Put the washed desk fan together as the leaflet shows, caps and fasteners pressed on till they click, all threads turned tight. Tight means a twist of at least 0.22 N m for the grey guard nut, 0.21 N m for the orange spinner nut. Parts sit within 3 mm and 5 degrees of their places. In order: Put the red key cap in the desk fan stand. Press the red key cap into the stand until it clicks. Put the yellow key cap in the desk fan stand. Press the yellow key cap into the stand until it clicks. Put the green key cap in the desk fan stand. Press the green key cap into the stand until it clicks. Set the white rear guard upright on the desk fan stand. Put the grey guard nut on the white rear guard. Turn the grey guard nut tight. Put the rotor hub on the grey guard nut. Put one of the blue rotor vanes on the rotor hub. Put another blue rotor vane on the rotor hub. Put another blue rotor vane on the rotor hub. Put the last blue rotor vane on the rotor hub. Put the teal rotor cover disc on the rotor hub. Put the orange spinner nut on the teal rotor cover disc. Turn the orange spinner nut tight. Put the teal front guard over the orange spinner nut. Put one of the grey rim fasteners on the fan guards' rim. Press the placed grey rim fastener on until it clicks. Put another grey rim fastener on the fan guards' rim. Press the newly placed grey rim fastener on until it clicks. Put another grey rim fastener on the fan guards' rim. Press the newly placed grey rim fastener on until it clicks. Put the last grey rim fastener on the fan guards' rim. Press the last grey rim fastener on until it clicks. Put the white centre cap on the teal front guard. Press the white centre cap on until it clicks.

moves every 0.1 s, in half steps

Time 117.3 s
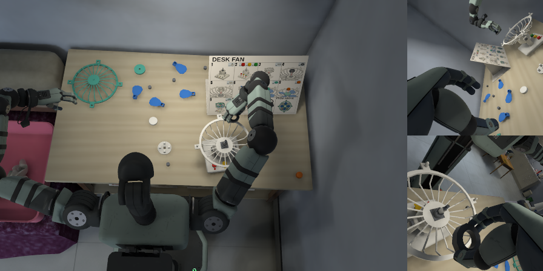C569 R551832404500600501417500445039t512513605i520564605m505565605r491535547e561761350 L394814402537592513413539469052t512493604i520428605m505428605r492466555e350790326

B507544451
B508552442
B509556437
B510557435
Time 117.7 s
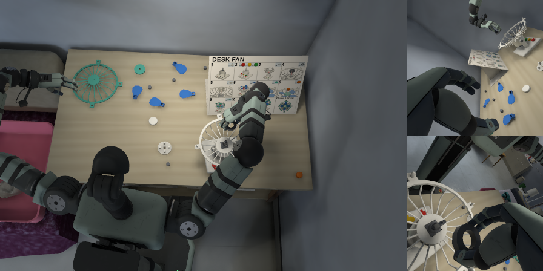C569 R548832395500600501409500458039t512513605i520564605m505565605r491535547e550762339 L392815416538592507410539482052t512493604i520428605m505428605r492466555e338790350

B509554439
B508547446
R505500496500500500500 B506536458
B504524472
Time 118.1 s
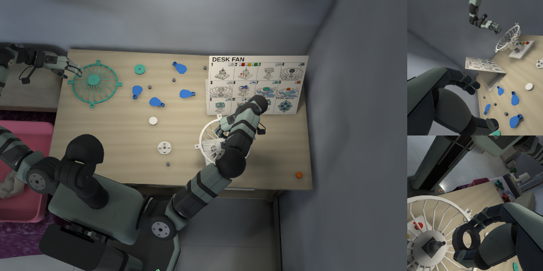C569 R544832385501600500403501475039t512513605i520564605m505565605r491535547e537762331 L394815435539592500408539499052t512493604i520428605m505428605r492466555e330790375

R506500494 B501511487
hold
hold
hold
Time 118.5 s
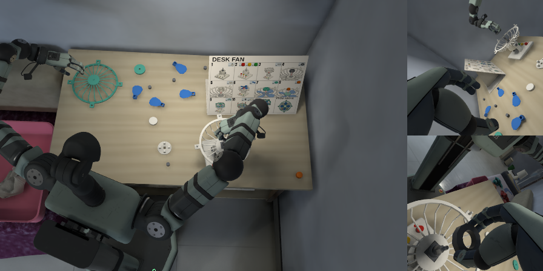C569 R544832383500600501403500477039t512513605i520564605m505565605r491535547e536761329 L396815436539592499408539501052t512493604i520428605m505428605r492466555e329790379

hold
hold
hold
hold
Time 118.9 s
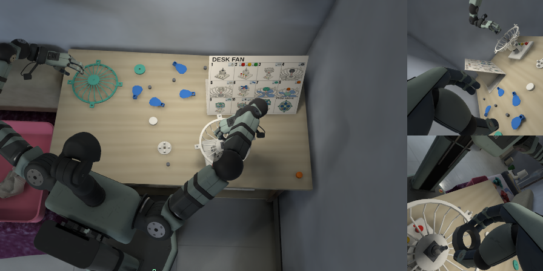C569 R544832383500600500403501477039t512513605i520564605m505565605r491535547e536761330 L395815437539592499408539501052t512493604i520428605m505428605r492466555e329790379

hold
hold
hold
R501520494
